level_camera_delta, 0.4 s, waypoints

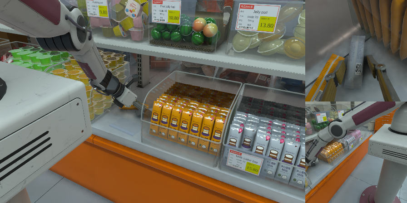R -30 531 898, 59 72 37, 53 0 -85, 55. Camera 554, 0 48 88, 100 0 0

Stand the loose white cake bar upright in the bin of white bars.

R500500500500500500470
